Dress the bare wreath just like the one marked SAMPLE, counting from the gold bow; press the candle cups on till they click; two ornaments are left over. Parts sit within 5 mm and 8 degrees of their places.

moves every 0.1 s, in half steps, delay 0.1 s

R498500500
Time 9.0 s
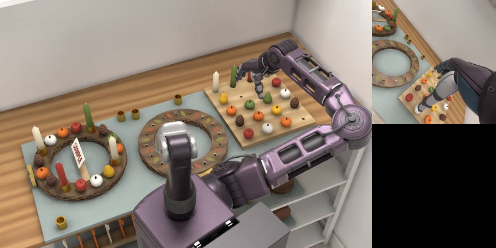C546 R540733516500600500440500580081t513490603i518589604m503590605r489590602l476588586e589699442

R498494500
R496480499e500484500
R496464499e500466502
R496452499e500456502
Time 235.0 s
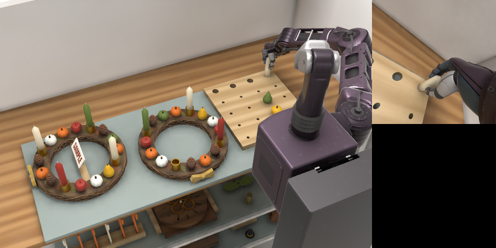C546 R570779600499600500477500597021t513522604i520555606m505557605r492534555l482533550e615708529

hold
Rt500502499i500497499m500499499
R498496498t500507498i500495498m500497498r500500499l500500498
R498486498t501512496i499493497m500495497r500500497l501500498
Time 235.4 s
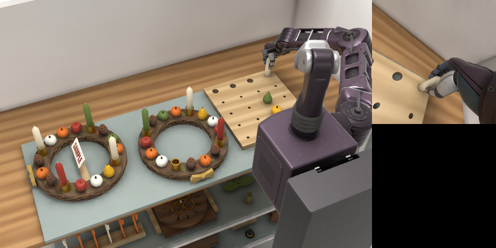C546 R570779600500600500477500597017t513524604i520553605m505553605r492534555l482533550e615708529

R498472496t501513496i499494498
R500460496l501500498
R500448494m499495499r500500498
R493430488500496500500t501511497r500500498l500500498
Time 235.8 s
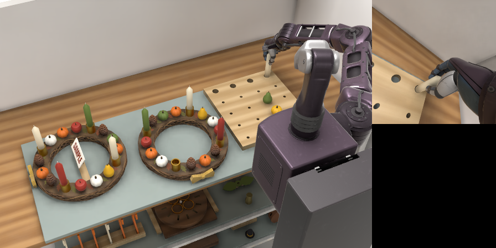C546 R570773600500600500477500597015t513525604i520552605m506553604r492534553l482533548e616706529

R481420475500492500500i499493498r500500498l500500498
R461426448500490500500
R444446425500488498500r500500498l500501498
R431470410500486498500e504466492
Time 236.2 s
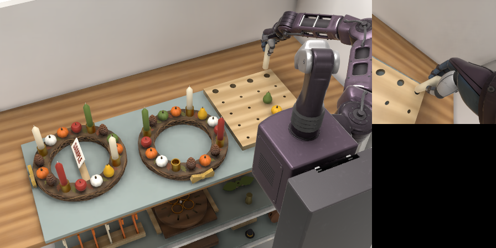C546 R565759593499600501472499596014t513525604i520552605m505553605r492534550l482533546e620698527

R426488404500484500500e496474496
R424498402498482500500r500501498l500501498
R426500402498482500500
R426500404498482500500
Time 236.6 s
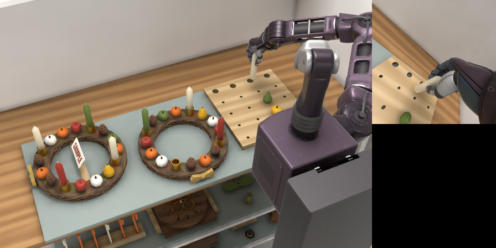C546 R551757574500600501461499592014t513525604i520552605m505553605r492534548l482534544e620693526

R424500402498482500500
R426500404498482500500r500501499
R426500404500482500500e452486509
R426500404500482500500e442486509
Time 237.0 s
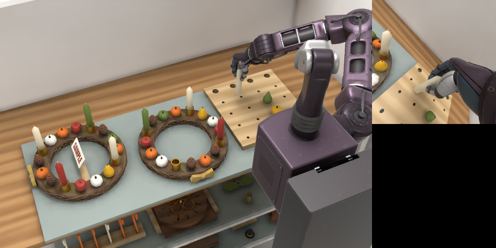C546 R536757555500600500450500587014t513525604i520552605m505553605r492535547l482535543e613691527

R424498402500480500500e438490510
R426500404498480500500e434494508
R426500404498482500500e424492504
R426500404500482500500e418492501
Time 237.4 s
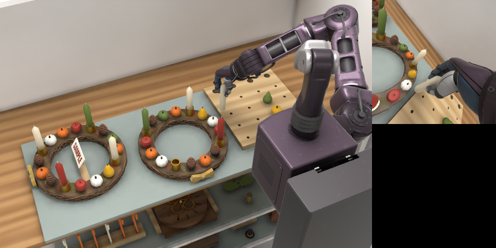C546 R522757535500600500439500579014t513525604i520552605m505553605r492536547l482535543e601689529

R426498402500482500500e412494495
R426500404500482500500e411496491
R426500404500484500500
R428500404500484500500
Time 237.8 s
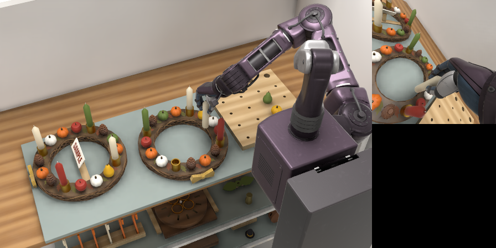C546 R507757516500600501429500571014t513525604i520552605m505553605r492536547l482535543e582687528

R426498404498484502500
R429500408500486502500
R433502412500488500500e414516467
R446506427500490500500e433534476
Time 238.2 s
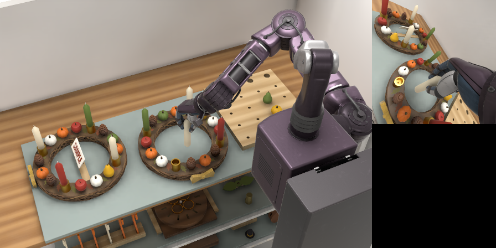C546 R493757496500600501422499563014t513525604i520552605m505553605r492536547l482535543e563688522

R461510446e455548489
R478514471500496502500e474542494
R491516486e490530501
R498512496e498522504
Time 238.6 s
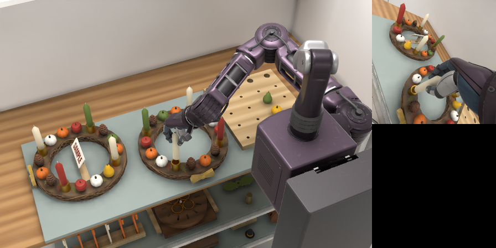C546 R486759487500600501420500560014t513525604i520552605m505553605r492536547l482535543e552695518

R500504498e500510502
hold
hold
hold
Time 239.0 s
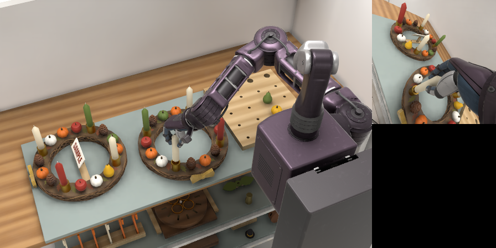C546 R486760487500600501420499560014t513525604i520552605m505553605r492536547l482535543e552698519

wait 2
R502500500
hold
R500502500i498493498m501495497
hold
R500500498
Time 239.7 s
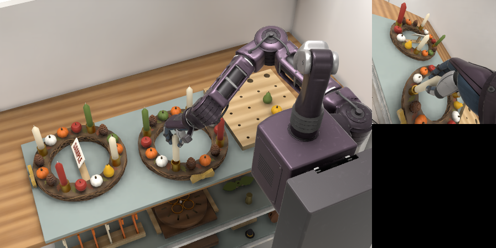C546 R486760487499600501420499560014t513525604i520552605m505552605r492536547l482535543e552698519

hold
hold
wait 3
R496506500494500500500
R494514502490500501500e509528510
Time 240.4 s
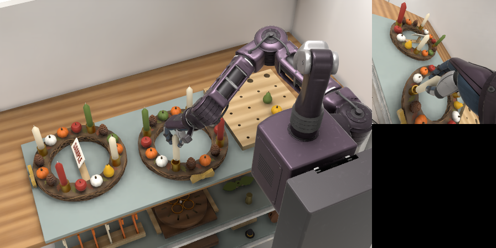C546 R486761487499600501420499560015t513525604i519552605m506553604r492536547l482535543e552698519

R496516502e507540510
R498514498e502534506
R500510498e498520500
R500508498
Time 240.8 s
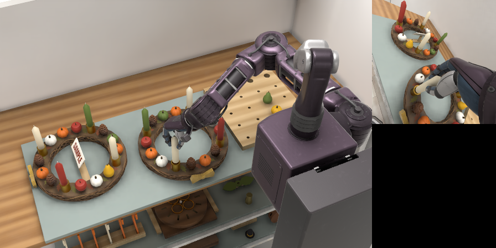C546 R485763487499600496420502560015t513525604i519552605m506553604r492536547l482535543e553704520

R500506500
R500506498
hold
hold
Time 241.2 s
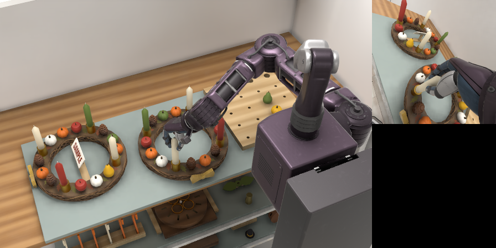C546 R485765488499600496420502560015t513525604i519552605m506553604r492536547l482535543e554706521

hold
R500508498
R500518498m499496499e502530504
R500522498e502536502
R500516500
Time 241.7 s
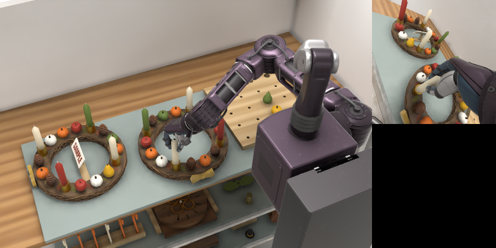C546 R485767487499600496420502560015t513525604i519552605m506553604r492536547l482535543e553708521

R500508500
Re504514502
hold
hold
